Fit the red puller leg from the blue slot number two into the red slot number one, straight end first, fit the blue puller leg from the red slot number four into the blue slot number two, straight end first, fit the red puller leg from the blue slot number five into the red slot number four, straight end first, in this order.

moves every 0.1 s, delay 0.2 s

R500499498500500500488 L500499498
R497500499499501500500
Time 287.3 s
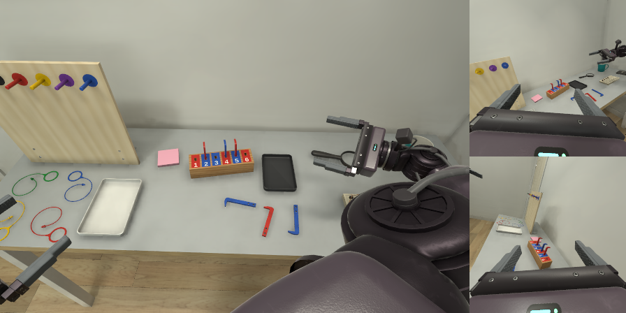C546 R555605368410507543537459584110e609537296 L424589304546507589585524454110e400589166

R492502501498503500476
R483505503497506500500
R473509505494510500486
R465512506492513500500
R461513506490514500488
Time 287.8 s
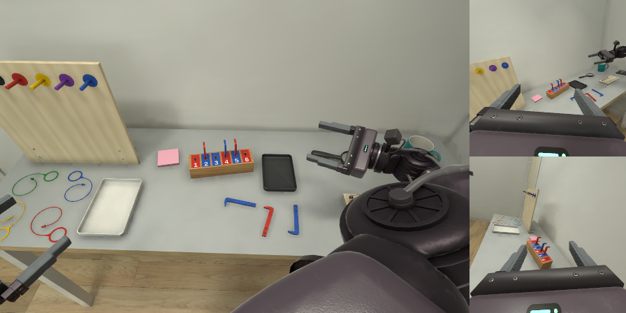C546 R547608370414510551545464582075e608534298 L424589304546507589585524454110e400589166

R460514507490515500500
R460515507490515499489
R461515507490515499500
R461514507490515500488
R460514506490515500500
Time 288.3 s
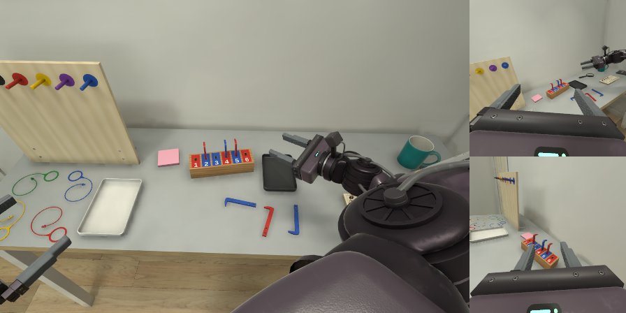C546 R525617375432521570566479572052e606538306 L424589304546507588585524454110e400589166

R461515506490516500488
R461515506490516500500
R461515507490515500492
R462516508490515500500
R463517509490516499500
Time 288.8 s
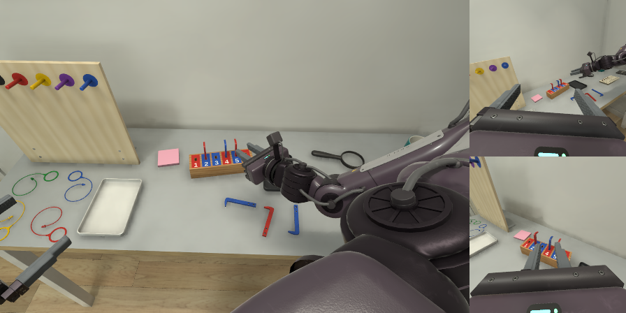C546 R503625379453536581585491553019e596553323 L424589304546507589585524454110e400589166

R465518509490515499500
R469517510491513500500
R473517513492513500500
R478518516492513500500
R484518517492512500500
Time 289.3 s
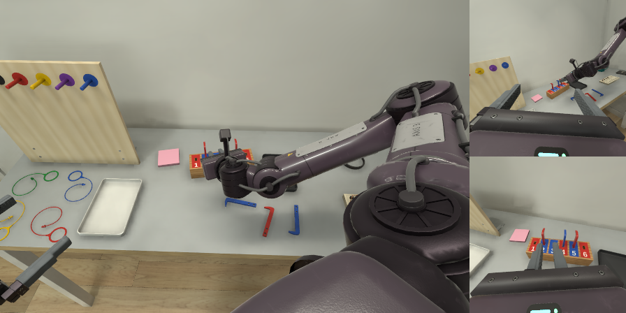C546 R484636386476550583596498529019e577564337 L424589304546507589585524454110e401589166

R493515513493508500500
R499510508495505500500
R501504503
hold
hold
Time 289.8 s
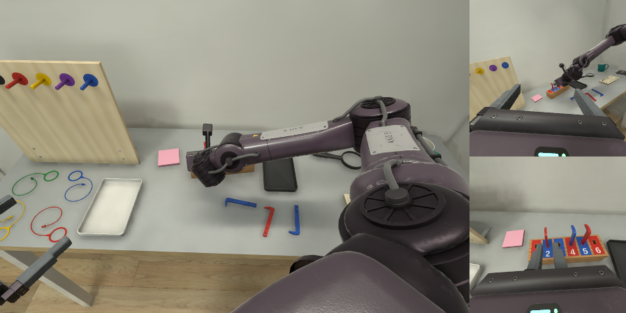C546 R480642392487558580599500515019e568573340 L424589303546507588585524454110e401589165

L500500499
hold
hold
R501498498
hold
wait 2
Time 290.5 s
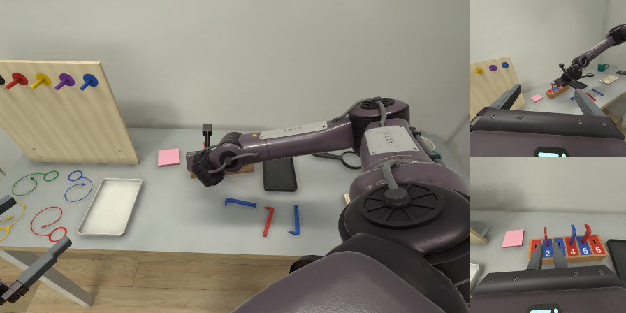C546 R480642392487558580599500516019e568573340 L424589304546507588585524454110e401589166

R499502502
R498506506
R496511512
R495516518500501500500
R495517520
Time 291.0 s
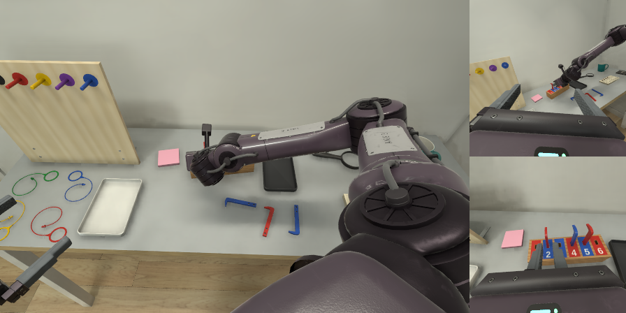C546 R479645395487558580599500515019e566573340 L424589304546507589585524454110e401589166

R497515520
R498510515501500500500
R499506508
R500501503
R501499500
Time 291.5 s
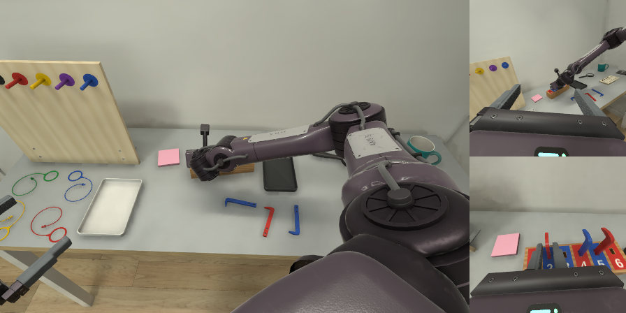C546 R477653404488558581599500514019e560576341 L424589303546507588585524454110e401589165

hold
R501499499500500500481
hold
hold
hold
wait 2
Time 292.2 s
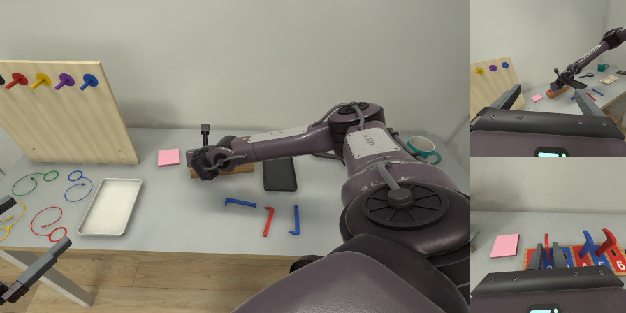C546 R477653405488558581599500515008e560576341 L424589304546507588585524454110e401589165

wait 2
R500497499
R500494499
R500489499
R501485499
R501483499
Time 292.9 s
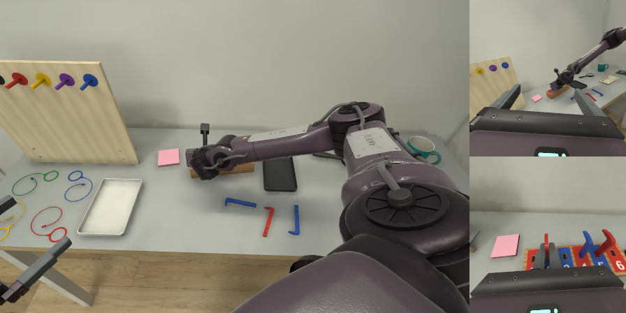C546 R477651405488558581599500515006e560576341 L424589304546507588585524454110e401589165

R500483499
R500482499
R500482500
R499484499
R497488498
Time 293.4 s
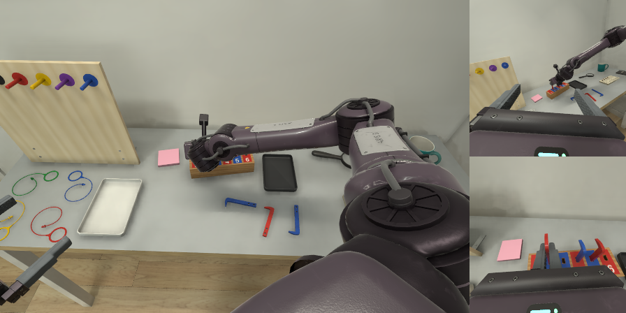C546 R477642405488558581599500515006e563573341 L424589304546507588585524454110e401589165

R491493497
R486498497
R485502497
R486504497
R490504497
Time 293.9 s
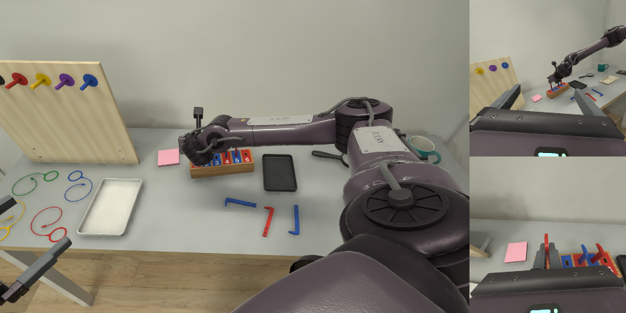C546 R472639404488558580599500515006e559575342 L424589304546507589585524454110e401589165

R495503498
R498501498
hold
hold
hold
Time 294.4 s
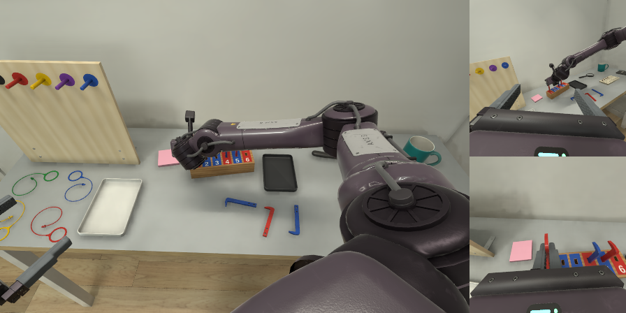C546 R468641403488558581599500515006e556576342 L424589303546507588585524454110e401589165

R501501499
R501504499
R501505499
R501504499
R500504499
R500504499
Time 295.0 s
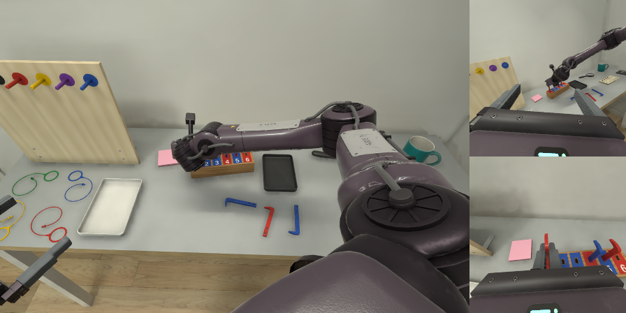C546 R468643403488558581599500515006e556577342 L424589303546507588585524454110e401589165

R501505499
R501505499
R500504499
R500504499
R501505499
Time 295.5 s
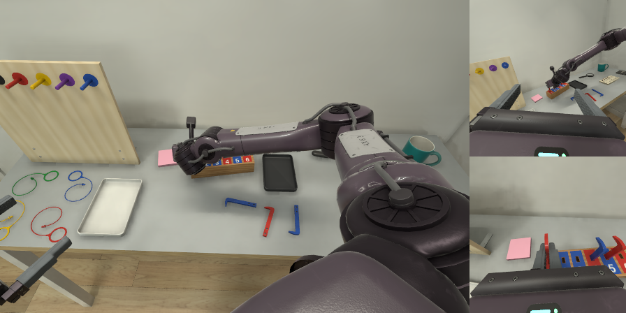C546 R468646403488558581599500515006e555577342 L424589304546507588585524454110e401589165

R501504499
R500504499
R500504498
R501505499
R501505499
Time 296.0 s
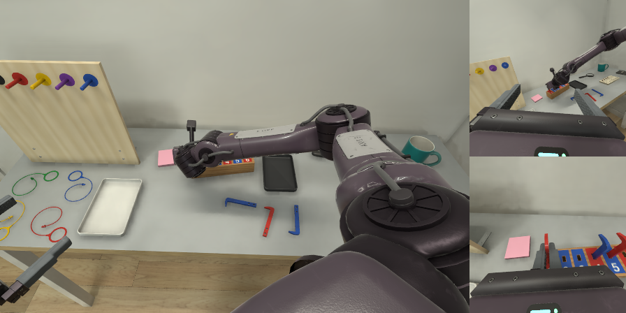C546 R468649403488558581599500515006e554578342 L424589304546507588585524454110e401589165

R501504499
R500504499
R500504499
R501504499
hold
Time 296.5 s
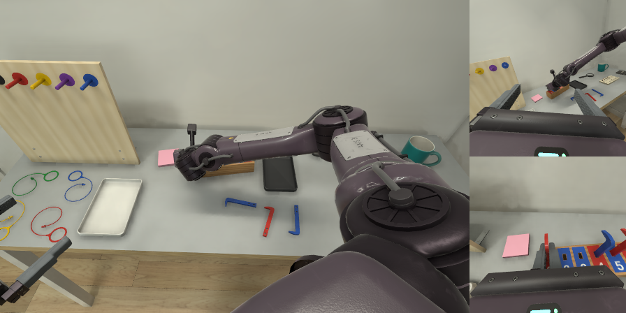C546 R468652403488558581599500515006e553579342 L424589304546507589585524454110e401589165

R501500499
hold
hold
R501501499500500500514
hold
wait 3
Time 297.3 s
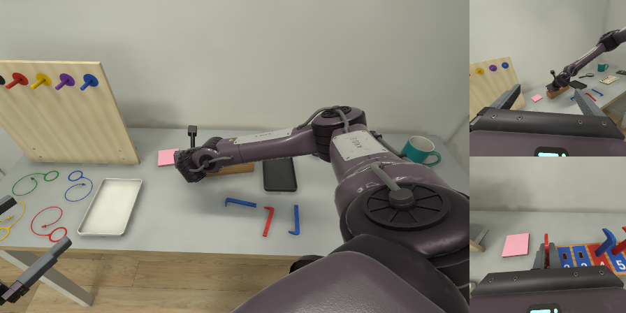C546 R468653404488558581599500515006e553579342 L424589304546507589585524454110e401589166

R500499500
hold
hold
hold
hold
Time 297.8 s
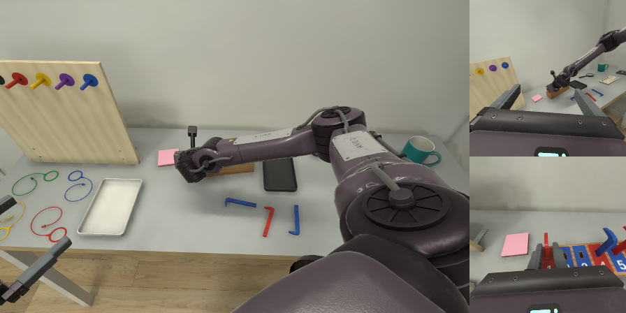C546 R468653403488558581599500515020e553579342 L424589304546507588585524454110e401589165

hold
R501496496
R502493491
R503488484
R505484478
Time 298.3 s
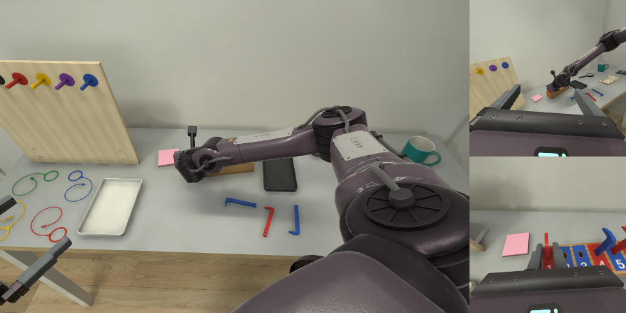C546 R468652402488558581599500515020e554579342 L424589303546507588585524454110e401589165

R508482475
R513482477
R522488488
R531496500499500500500
R535501507
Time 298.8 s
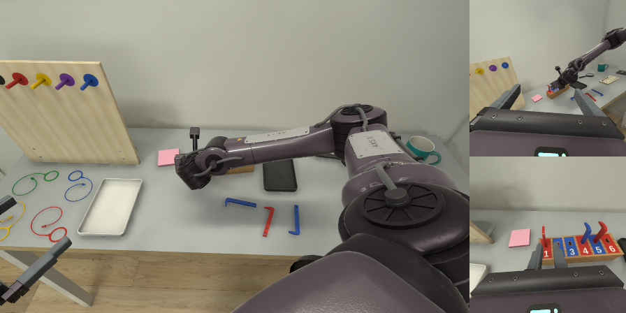C546 R475643391488558581599500515020e563576341 L424589304546507588585524454110e401589166

R535502509
R532502508
R528501507
R520500504
R513500502
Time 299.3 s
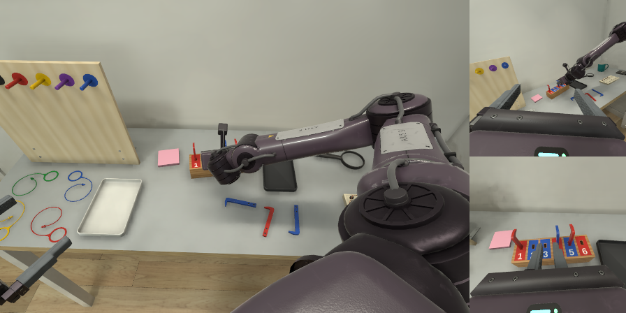C546 R492644396488559580599500515020e576568337 L424589304546507588585524454110e400589166

R506500501
hold
hold
hold
R500501502
R500504505
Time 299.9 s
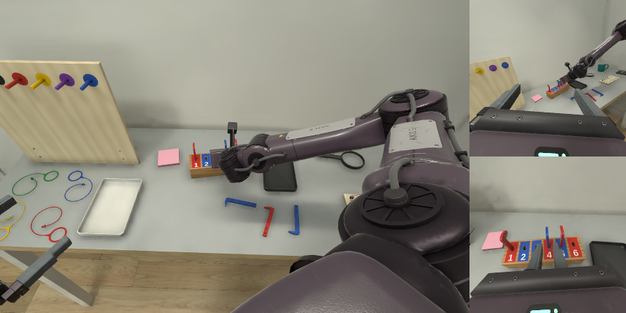C546 R495645397488559580599500515020e578566336 L424589304546507588585524454110e401589166

R499508510
R497511515
R497512517
R498512516
R499509512
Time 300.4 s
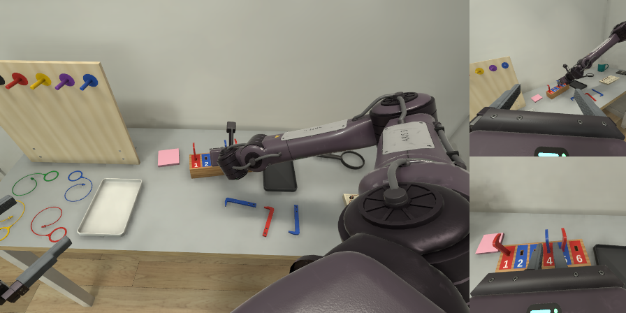C546 R494650404488559580599500515020e574569337 L424589304546507589585524454110e400589166

R499504506
R500501502
hold
hold
R500499499500500500480
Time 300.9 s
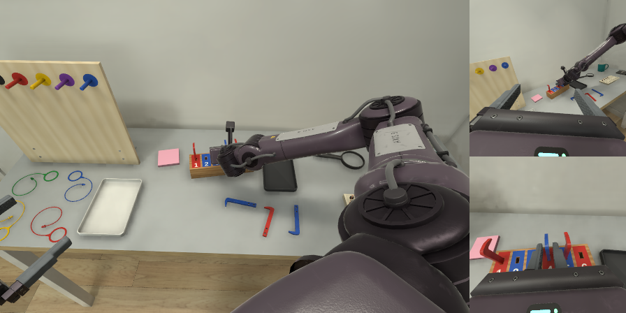C546 R494653408488559580599500515020e572571338 L424589304546507588585524454110e401589165

hold
hold
hold
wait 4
R501496499
R501493499
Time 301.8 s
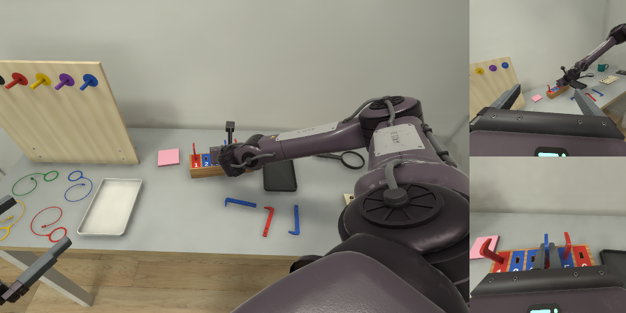C546 R494653408488559580599500515006e572571338 L424589304546507588585524454110e401589165

R500489499
R500486499
R500483499
R500481499
R500481499
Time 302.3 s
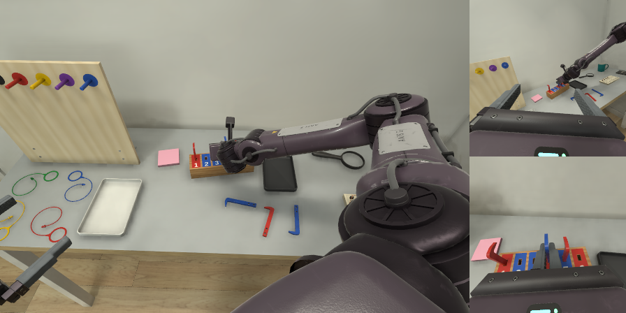C546 R494647408488559580599500515006e574569338 L424589304546507588585524454110e401589165

R500482499
R498485498
R496488498
R489493498
R482496497e484505507
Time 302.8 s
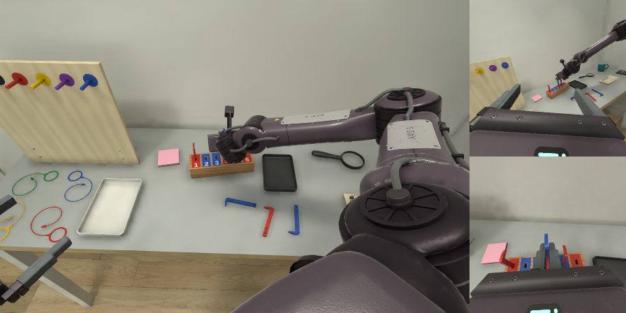C546 R493639407488559580599500515006e576566337 L424589304546507588585524454110e400589166

R476500495e478506509
R474502495e475511507
R476504495
R480504496
R487503497
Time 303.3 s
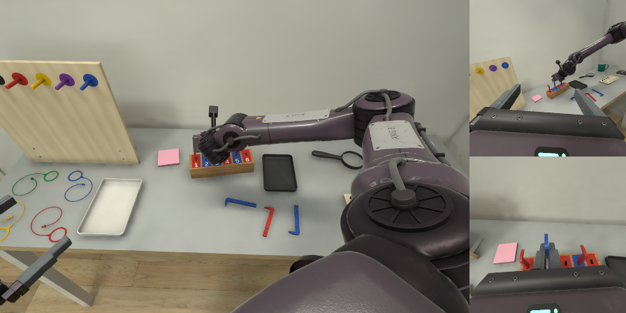C546 R481640406488559580599500515006e566571341 L424589304546507589585524454110e401589165

R494502498
R498500498
R500499498
hold
hold
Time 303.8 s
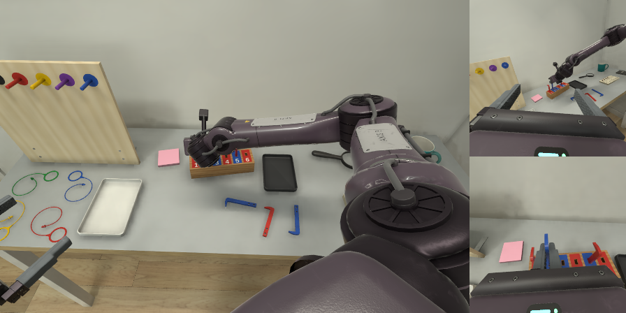C546 R477641405488559580599500515006e563572342 L424589303546507588585524454110e401589165

hold
R501502499
R501504499
R500505499
R500504499
R500504499
R501504499
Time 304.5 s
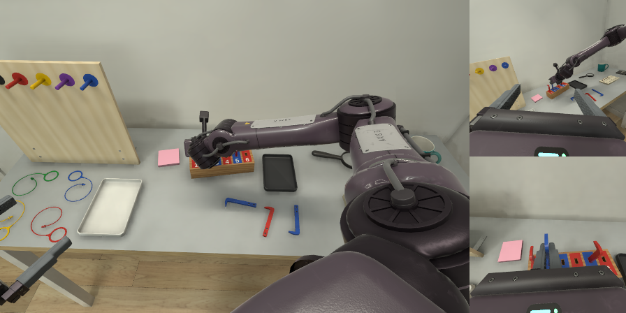C546 R477643405488559580599500515006e562573342 L424589304546507588585524454110e401589165

R501504499
R501504499
R501505499
R500505499
R500504499
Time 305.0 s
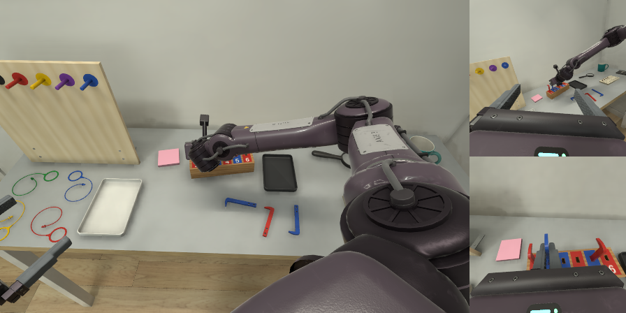C546 R477646405488559580599500515006e561574342 L424589304546507588585524454110e401589165

R500504499
R501504499
R501504499
R500505499
R500505499
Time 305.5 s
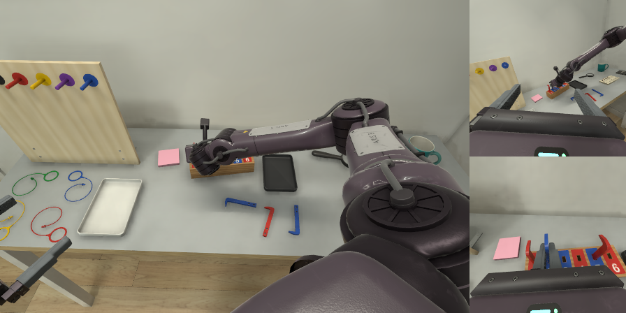C546 R477649405488559580599500515006e561574342 L424589304546507588585524454110e401589165

R501504499
R501504499
R501504499
R500504499
hold
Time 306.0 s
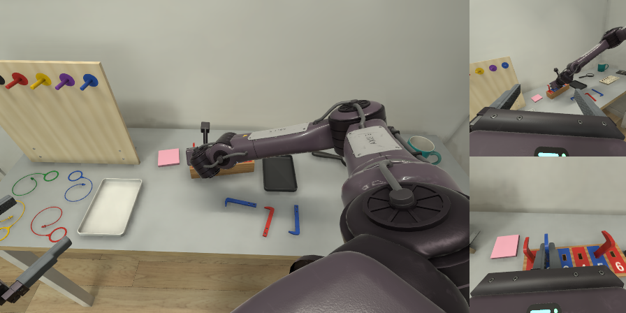C546 R477652405488559580599500515006e559575342 L424589304546507588585524454110e401589165

R500499499
hold
hold
R501499499
hold
hold
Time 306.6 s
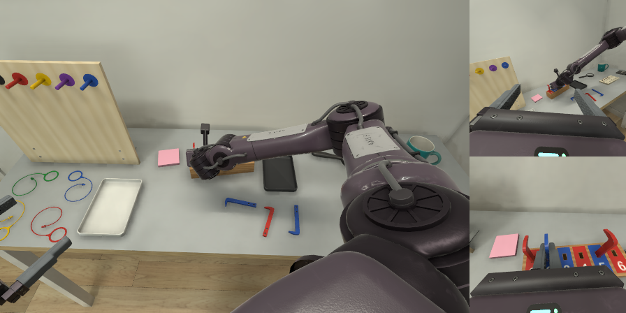C546 R477653405488559580599500515006e559576342 L424589304546507588585524454110e401589165

R501499499500500500514
hold
R500499499500500499500
hold
hold
hold
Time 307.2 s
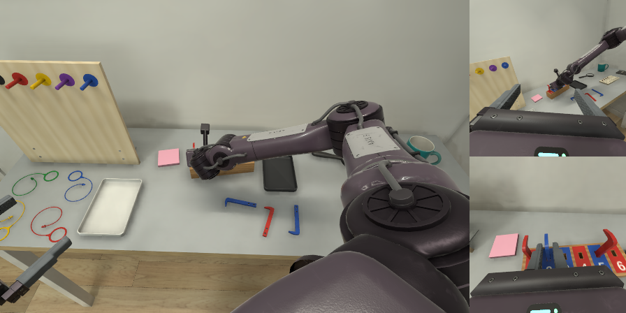C546 R477653405488559580599499515020e559576342 L424589304546507588585524454110e401589165

R501496496
R502493491
R503489484
R505484478
R508481475
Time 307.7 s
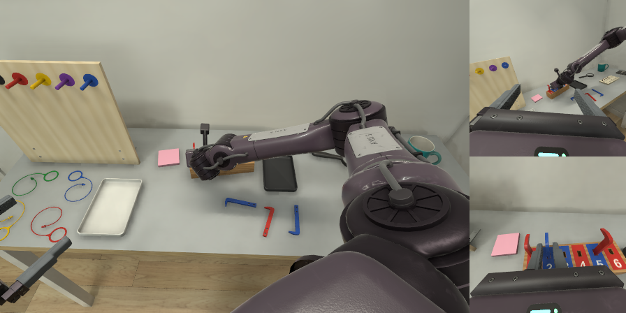C546 R477650401488559580599499515020e561575341 L424589303546507588585524454110e401589165

R513482477
R522488487
R531496499
R535500506
R535501508
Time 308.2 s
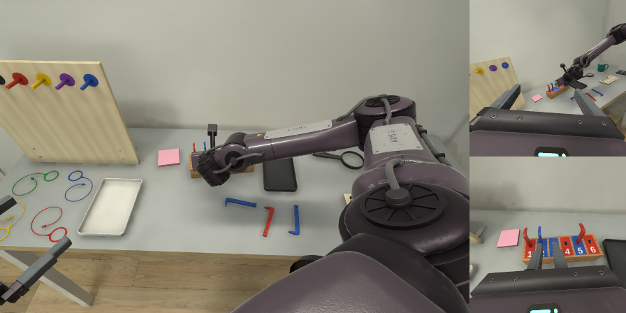C546 R487643393488559580599499515020e572569339 L424589304546507588585524454110e401589166

R532502507
R528502506
R520501504
R512500502
R506499500
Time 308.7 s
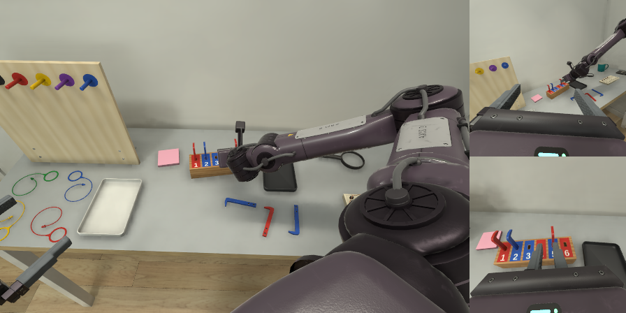C546 R503644397488559580599500515020e582563334 L424589304546507588585524454110e400589166

hold
hold
hold
R500501502
R499504506
R498508511
